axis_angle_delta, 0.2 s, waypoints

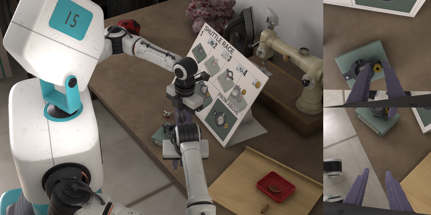R 404 10 111, 11 42 -90, 97 -26 0, 37. L 465 204 80, 0 0 -100, 47 -88 0, 27. Camera 71 -966 1189, 20 75 -63, 97 -26 0

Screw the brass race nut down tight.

right position: 0.0 0.0 0.0; rotation: 0.71 -0.55 0.43 0.2
left position: 0.0 0.0 0.0; rotation: 0.00 0.00 1.00 27.1
